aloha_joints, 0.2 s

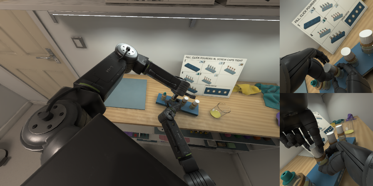R joints 19 -2 -53 79 -50 -61 148, 564 65 907, 73 51 -46, 57 -82 0, 29, tips 13 16 105, 20 58 105, 6 58 105, -8 36 47, -18 35 42. L joints 88 23 -113 95 46 -69 101, 568 70 960, 0 0 -100, -98 -22 0, 33, tips 13 -17 105, 20 -62 105, 5 -62 106, -8 -33 56, -18 -33 50. Torso joints 817. Base. Head 36 52. Camera 115 45 1480, 49 36 -79, 59 -81 0
[1.542, 0.402, -1.977, 1.654, 0.805, -1.197, 1.771, 0.40, 0.013, -0.017, 0.105, 0.020, -0.062, 0.105, 0.005, -0.062, 0.106, -0.008, -0.033, 0.056, -0.018, -0.033, 0.050, 0.339, -0.040, -0.925, 1.374, -0.869, -1.072, 2.576, 0.36, 0.013, 0.016, 0.105, 0.020, 0.058, 0.105, 0.006, 0.058, 0.105, -0.008, 0.036, 0.047, -0.018, 0.035, 0.042, 0.817, 0.000, 0.000, 0.000, 0.626, 0.910]

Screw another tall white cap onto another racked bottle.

[1.542, 0.405, -1.977, 1.655, 0.805, -1.190, 1.762, 0.32, 0.013, -0.022, 0.105, 0.020, -0.058, 0.105, 0.005, -0.056, 0.105, -0.008, -0.033, 0.056, -0.018, -0.033, 0.050, 0.339, -0.040, -0.925, 1.374, -0.869, -1.072, 2.576, 0.18, 0.016, 0.047, 0.094, 0.018, 0.043, 0.100, 0.004, 0.044, 0.100, -0.008, 0.036, 0.047, -0.018, 0.035, 0.042, 0.817, 0.000, 0.000, 0.000, 0.626, 0.910]
